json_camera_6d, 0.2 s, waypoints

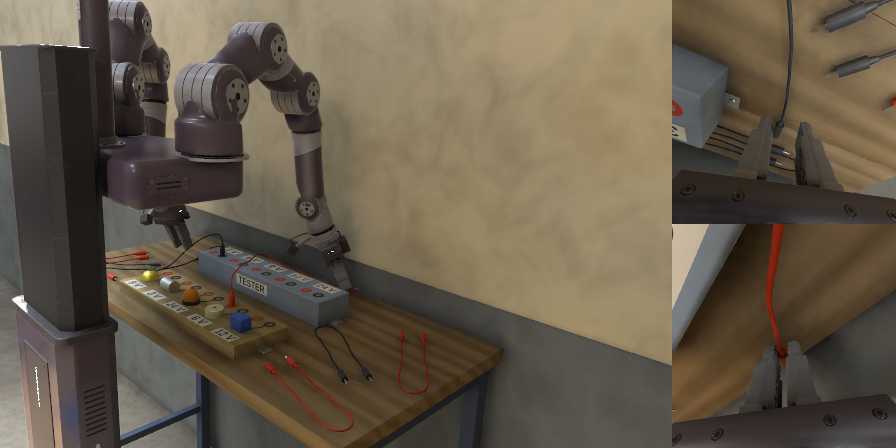R 21 149 1424, 36 89 29, -12 -26 96, 12. L -433 53 1596, 24 85 48, -84 -7 53, 27. Base. Camera 1348, 5 -97 -25
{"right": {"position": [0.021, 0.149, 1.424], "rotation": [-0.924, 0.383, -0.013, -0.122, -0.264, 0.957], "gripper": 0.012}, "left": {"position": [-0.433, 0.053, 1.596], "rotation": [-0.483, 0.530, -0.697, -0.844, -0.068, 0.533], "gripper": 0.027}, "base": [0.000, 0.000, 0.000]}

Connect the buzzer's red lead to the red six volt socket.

{"right": {"position": [0.017, 0.120, 1.416], "rotation": [-0.963, 0.266, 0.043, -0.044, -0.312, 0.949], "gripper": 0.000}, "left": {"position": [-0.411, 0.043, 1.616], "rotation": [-0.556, 0.551, -0.622, -0.799, -0.151, 0.581], "gripper": 0.027}, "base": [0.000, 0.000, 0.000]}
